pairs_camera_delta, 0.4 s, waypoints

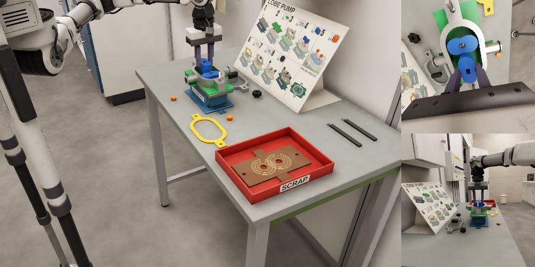R 13 -245 1195, 3 81 58, -90 27 -33, 33. Camera 633, -3 -81 -58

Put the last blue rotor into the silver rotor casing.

position x=+0 y=+5 z=+3 rotation rx=+0.0 ry=+0.0 rz=-0.1 grip=-9
